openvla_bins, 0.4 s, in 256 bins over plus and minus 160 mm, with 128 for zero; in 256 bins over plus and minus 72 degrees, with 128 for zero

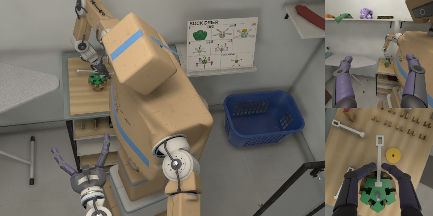R -292 -182 1887, 28 38 88, 48 74 -47, 12, tips 0 -15 146, 0 14 146. L -230 106 994, -31 -76 57, 95 -24 20, 126, tips 0 75 146, 0 -74 147. Base. Camera 1567, 9 -57 -82

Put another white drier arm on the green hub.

128 127 126 128 128 127 46 128 128 129 128 128 128 128 128 128 128 128 128 255 128 128 128 128 128 128 128 128 128
